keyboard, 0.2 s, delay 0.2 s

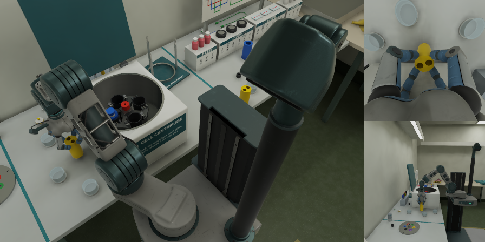R -457 937 682, 0 100 0, 12 0 99, 43, tips 0 -31 156, 31 0 157, 0 31 157, -31 0 156. Base. Camera 1053, -1 77 64, 100 1 0

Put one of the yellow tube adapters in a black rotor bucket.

> d4 r46 w3 q1 x15
